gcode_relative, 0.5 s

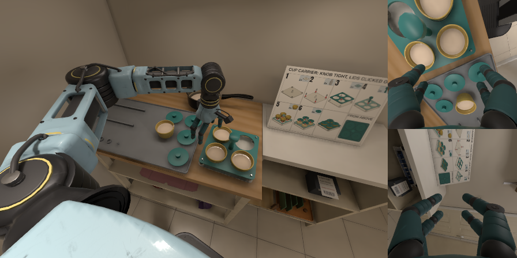R 471 -375 630, 98 8 -20, 20 2 98, 36, tips 19 -26 131, 19 26 131, -19 26 131, -19 -26 131. L 468 195 567, 0 0 -100, -98 22 0, 98, tips 19 57 131, 19 -57 131, -19 -57 131, -19 57 131. Base. Head 32 49. Camera 119 40 1007, 56 34 -75, 52 -85 0

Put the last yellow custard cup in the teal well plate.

T1 G91 G1 X-0.1 Y0.4 Z0.2 A0.0 B0.0 C0.0 S35.5
T2 G91 G1 X-6.2 Y111.2 Z-5.7 A-0.4 B-0.1 C14.4 S98.2
